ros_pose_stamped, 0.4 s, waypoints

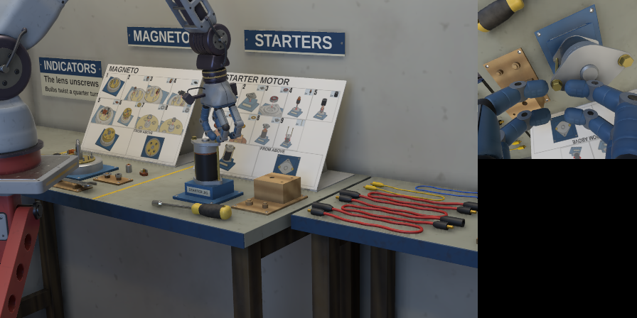R 622 -377 150, 7 -8 -99, 77 64 0, 17, tips 19 -17 130, 18 16 130, -18 15 130, -18 -16 130. Base. Camera -1269 -725 573, 96 16 -24, 15 -99 -4
pose: {position: {x: 0.6216, y: -0.3772, z: 0.1498}, orientation: {x: 0.425, y: 0.904, z: -0.022, w: 0.046}}
gripper: {position: 0.0166}
thumb: {thumb_x: 0.0189, thumb_y: -0.0166, thumb_z: 0.1302}
index: {index_x: 0.0184, index_y: 0.0160, index_z: 0.1302}
middle: {middle_x: -0.0184, middle_y: 0.0153, middle_z: 0.1303}
ring: {ring_x: -0.0184, ring_y: -0.0158, ring_z: 0.1303}
base: {forward: 0.0000, left: 0.0000, turn_left: 0.000}

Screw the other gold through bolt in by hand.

pose: {position: {x: 0.6291, y: -0.3660, z: 0.1493}, orientation: {x: 0.078, y: 0.996, z: -0.004, w: 0.051}}
thumb: {thumb_x: 0.0190, thumb_y: -0.0168, thumb_z: 0.1302}
index: {index_x: 0.0184, index_y: 0.0161, index_z: 0.1302}
middle: {middle_x: -0.0184, middle_y: 0.0152, middle_z: 0.1300}
ring: {ring_x: -0.0184, ring_y: -0.0153, ring_z: 0.1301}
base: {forward: -0.0001, left: -0.0001, turn_left: 0.000}
